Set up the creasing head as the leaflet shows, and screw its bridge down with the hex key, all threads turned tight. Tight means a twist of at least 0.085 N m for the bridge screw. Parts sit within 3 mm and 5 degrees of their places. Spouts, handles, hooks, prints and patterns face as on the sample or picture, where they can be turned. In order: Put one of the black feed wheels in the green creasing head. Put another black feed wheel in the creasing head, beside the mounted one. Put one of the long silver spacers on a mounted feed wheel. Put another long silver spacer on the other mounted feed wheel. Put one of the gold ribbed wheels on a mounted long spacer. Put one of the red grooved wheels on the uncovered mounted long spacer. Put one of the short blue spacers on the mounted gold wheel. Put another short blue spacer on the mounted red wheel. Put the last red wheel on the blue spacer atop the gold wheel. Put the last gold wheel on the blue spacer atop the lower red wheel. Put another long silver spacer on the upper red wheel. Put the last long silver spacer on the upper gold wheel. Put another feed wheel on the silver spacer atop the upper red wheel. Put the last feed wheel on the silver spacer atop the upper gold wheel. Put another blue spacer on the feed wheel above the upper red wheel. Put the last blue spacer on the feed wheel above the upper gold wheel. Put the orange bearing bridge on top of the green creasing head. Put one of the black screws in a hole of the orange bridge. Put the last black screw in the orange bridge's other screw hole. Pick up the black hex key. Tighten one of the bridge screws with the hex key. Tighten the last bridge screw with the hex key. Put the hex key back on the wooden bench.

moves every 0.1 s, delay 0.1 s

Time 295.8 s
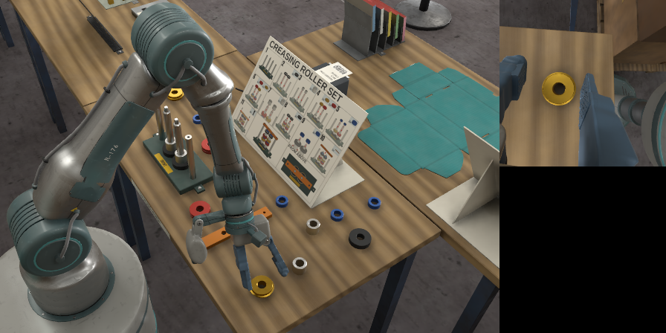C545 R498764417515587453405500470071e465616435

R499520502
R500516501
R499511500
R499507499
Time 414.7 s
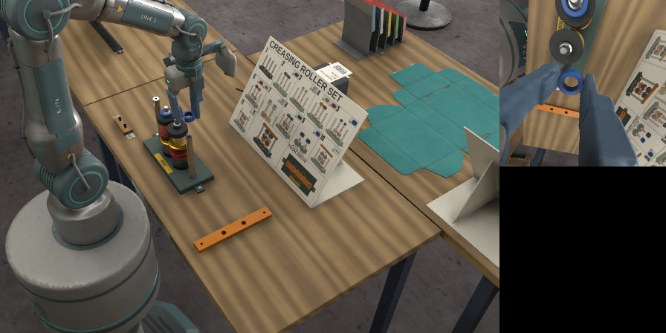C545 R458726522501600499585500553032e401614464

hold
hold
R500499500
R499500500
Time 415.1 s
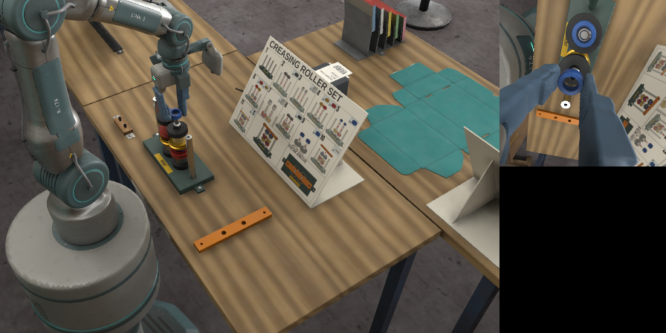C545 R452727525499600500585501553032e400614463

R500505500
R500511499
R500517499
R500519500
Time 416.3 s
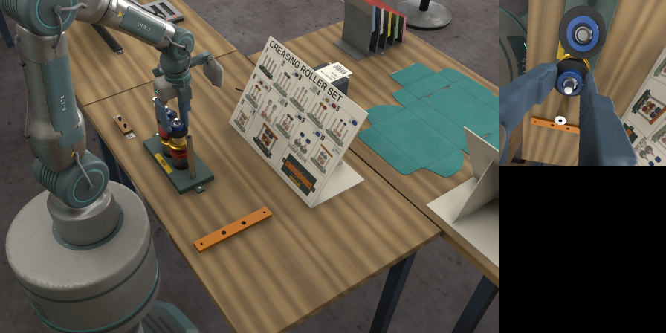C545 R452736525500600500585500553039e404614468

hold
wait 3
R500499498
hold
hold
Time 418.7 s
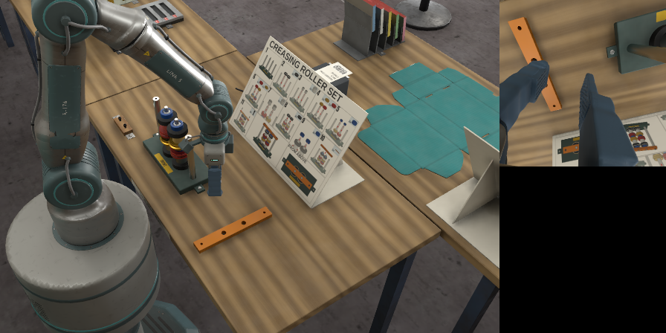C545 R476751485497600504491495599046e416615465

R520530464501467498500
R515523472501470498500
R507512485501482498500
R502503495500494499500
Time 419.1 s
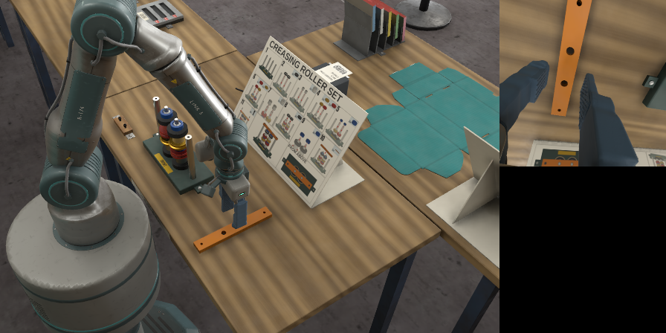C545 R484763471496600506448493585046e433620463

hold
R499499500
hold
hold
hold
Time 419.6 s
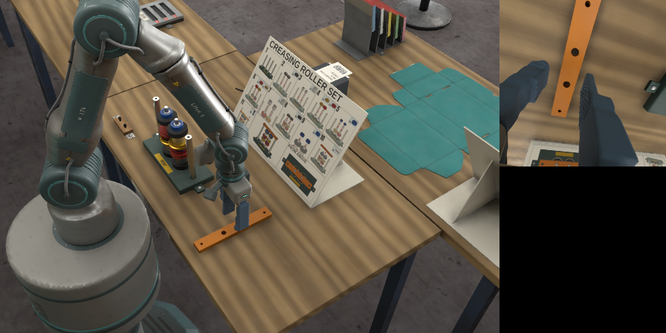C545 R484764470496600505447494584046e434621462

R498499501
hold
hold
hold
R499510499
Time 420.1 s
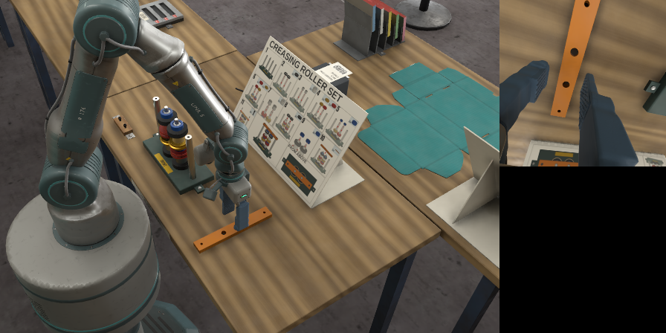C545 R484764471496600505446494584046e434621463

R498521499500501500500
R499524499
R499520499
R498514500
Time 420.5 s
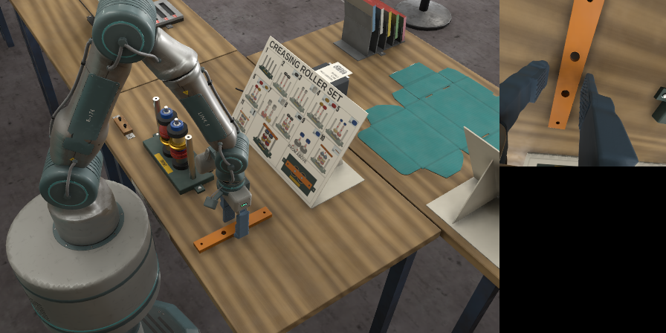C545 R485772470496600505447493585046e441624463

R498508500
hold
R499500500500500499476
hold
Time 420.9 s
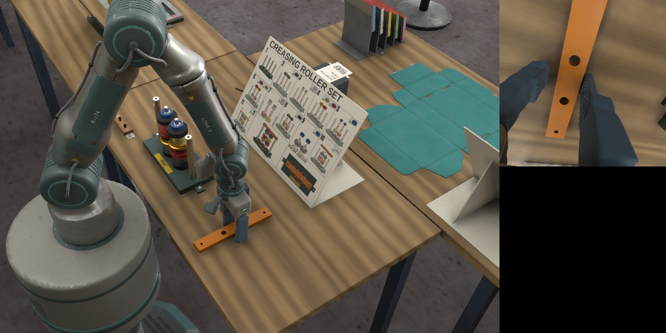C545 R484776470496600505447494585046e445626463

hold
hold
hold
hold
hold
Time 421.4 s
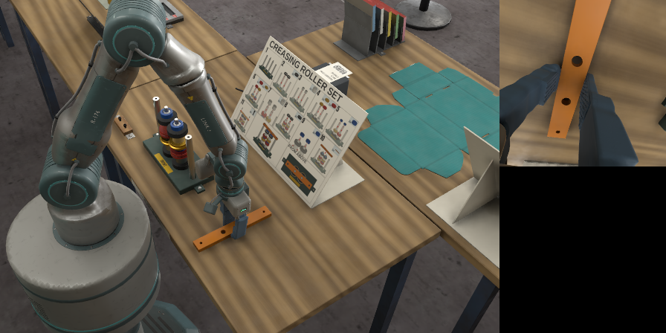C545 R484776470497600505447494585031e445626463

hold
R494476508499507500500
R489453517499516500500
R483443524499522500500
R482446527499525500500
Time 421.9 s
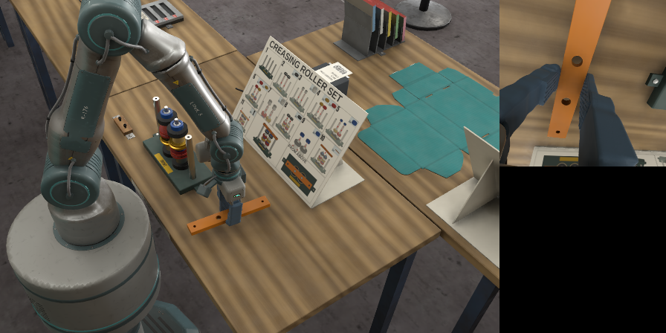C545 R481763475498600505461495592031e434621464

R482448530499527500500
R482449531500528500500
R481451532500528500500
R480454532500528500500
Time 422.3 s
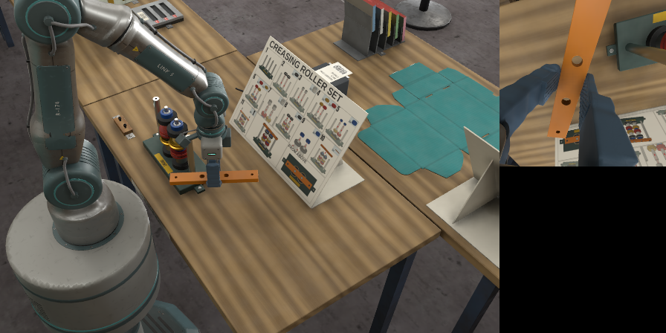C545 R474741488500600504501496600031e409614463

R479460534500528500500
R478465537501528500500
R476473540501528500500
R474481543501528500500
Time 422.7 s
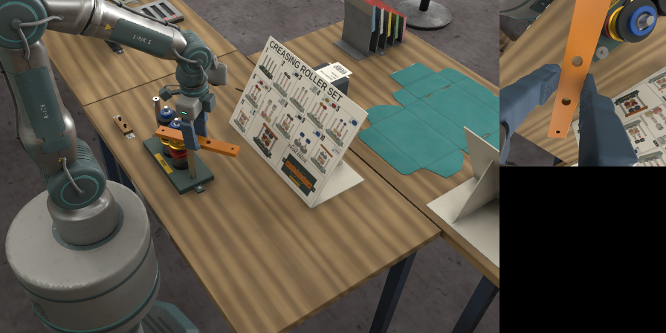C545 R465725503503600503542496591031e395614458

R472492547501528500500
R470501549501527500500
R471509546502525500500
R475512539502521500500
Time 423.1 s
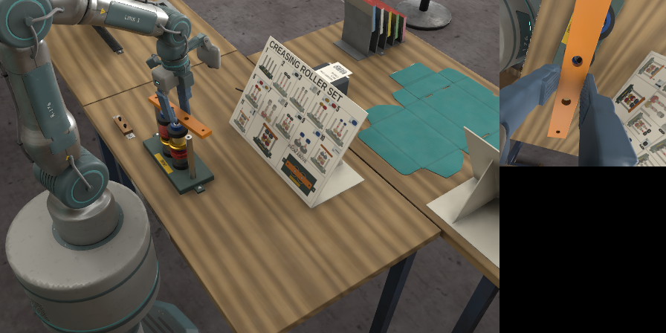C545 R453723523505600502575495566031e395614458

R485508523502512500500
R494502508501504500500
hold
hold
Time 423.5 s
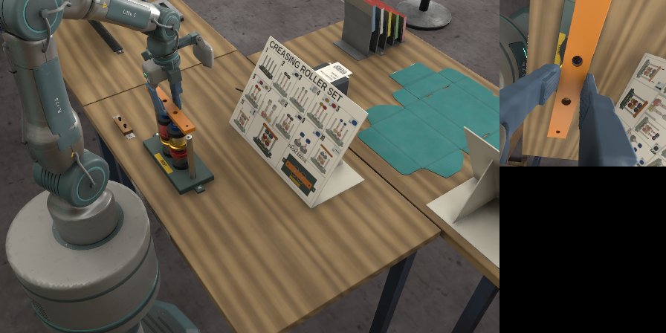C545 R447727532505600503584494554031e399614462

hold
hold
hold
R501499499
hold
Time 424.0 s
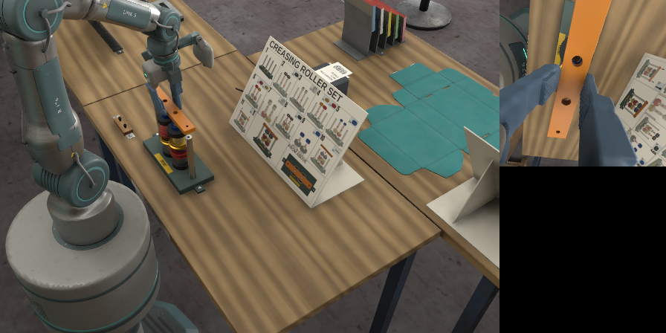C545 R447727532505600503584494554031e399614462

hold
hold
R499501499
R499505499501500501500
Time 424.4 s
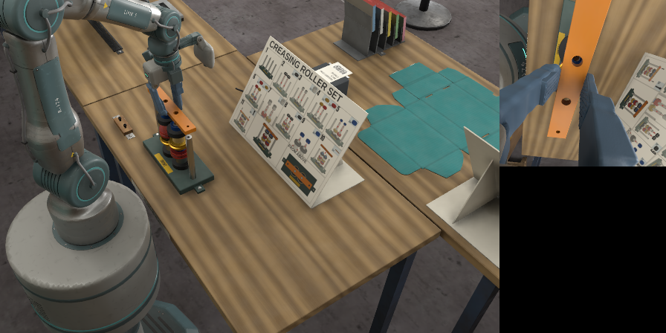C545 R448727532505600503584494554031e399614463

R499506499
R500506499
R499506499
R499506500
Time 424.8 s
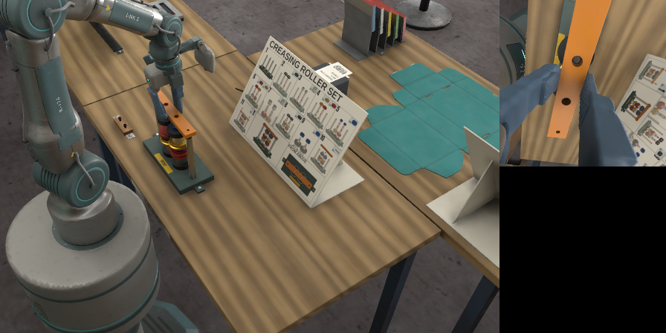C545 R448730531504600504584494554031e400614464

R500505500
R500502499
R500500499
R500499499500500499510
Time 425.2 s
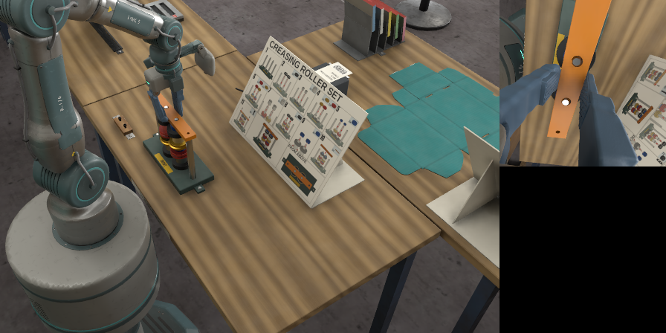C545 R448732532504600504584494554031e401614465

R500499499500500499507
hold
hold
hold
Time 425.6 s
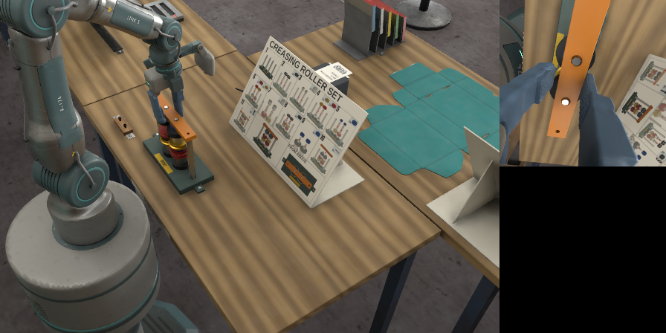C545 R448733531505600504584494554038e401614465

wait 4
R499499499
hold
hold
R500498500
R500493500
R498475501
R494459503500498502484
R483466508497489510500
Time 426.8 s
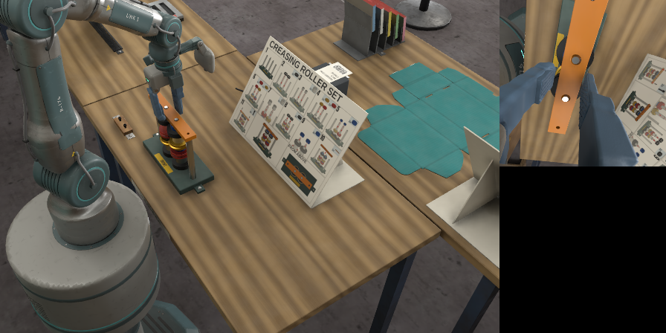C545 R448728532505600504584494554038e399614463

R473484515495479518500
R465500522495474524500
R460507523497472526500
R458509523500472528500
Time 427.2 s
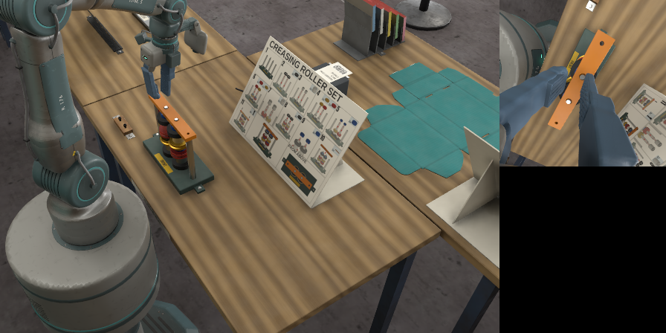C545 R438720538483598497567514573022e403614469

R457509523503473529500
R458508523506475530500
R459508523508476531500
R459507524510478532500
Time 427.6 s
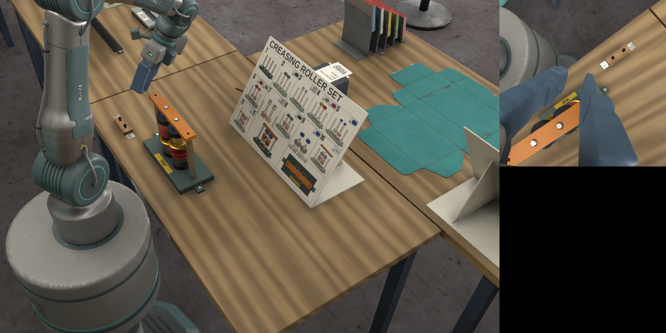C545 R420724548449585485523530593022e413619488

R460508524511480532500
R463511521513482533500
R467516518514485532500
R475528514510491522500
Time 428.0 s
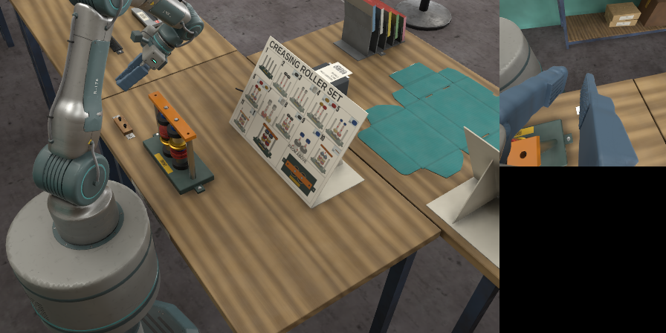C545 R403727559422557475480515597022e421630509

R483540509506496511500
R491552503502499505500
R497558499
R500555498500501500500
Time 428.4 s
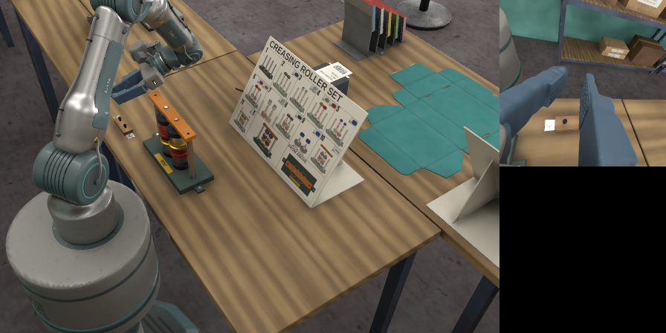C545 R395744564414542472469500595022e427645526

R500544498
R500524498
R500507499
R500499499
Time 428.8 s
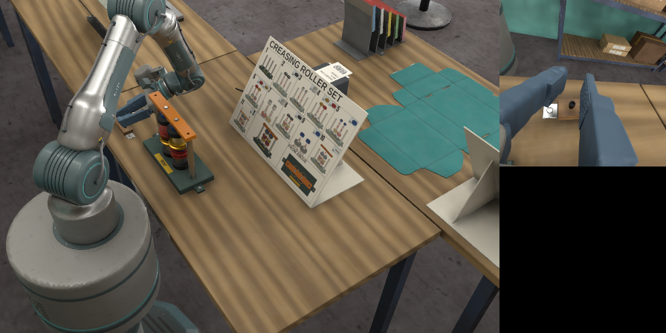C545 R396763563413541472470501595022e431656535

hold
R500500499
R500505499
R500511498
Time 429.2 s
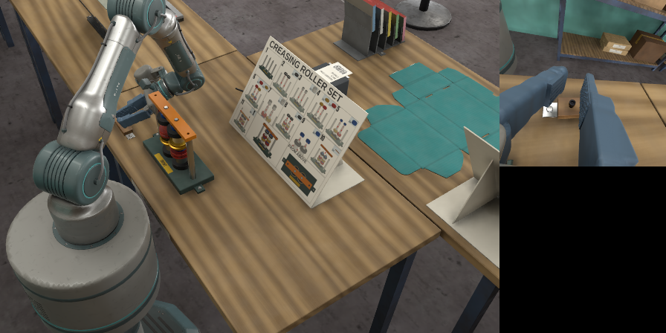C545 R396763564414542472470501595022e431656535

R500512498
R500508499
R500504499
R500501498501500500484
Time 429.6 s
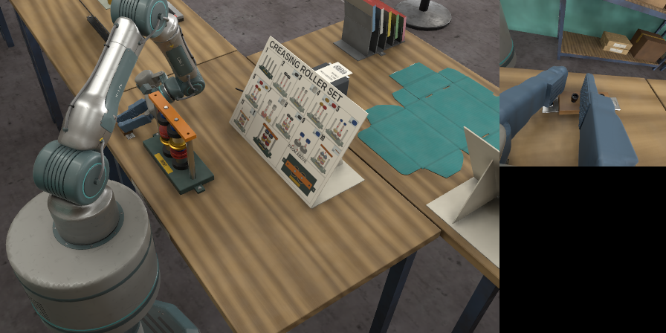C545 R396768564414542472470501595022e432660537

hold
hold
hold
hold
